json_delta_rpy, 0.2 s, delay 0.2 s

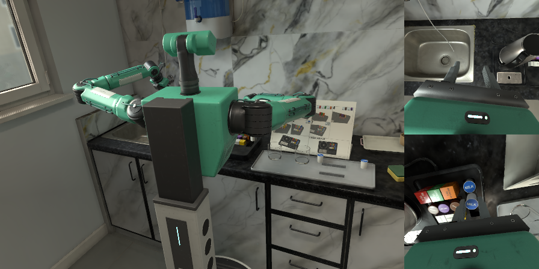R 651 -68 77, 0 -1 -100, -10 -100 1, 29. L 581 432 345, 59 -1 -81, -22 -96 -15, 56. Base. Camera -943 -517 804, 83 40 -39, 40 -91 -10

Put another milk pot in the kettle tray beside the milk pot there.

{"right": {"position": {"x": 0.5, "y": 0.1, "z": -10.9}, "grip": 0.24}}
